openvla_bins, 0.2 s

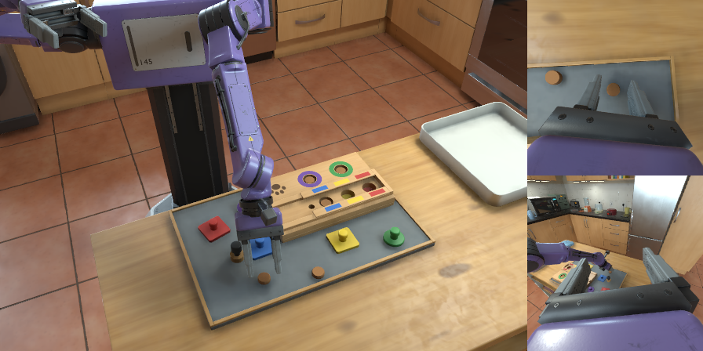R -356 -273 944, 74 53 -41, -64 39 -66, 94. L 1 196 1037, 11 98 16, -99 12 -8, 48. Camera 901, -4 -74 -67

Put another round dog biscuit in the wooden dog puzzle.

128 128 128 128 128 128 255 128 134 134 128 128 128 130
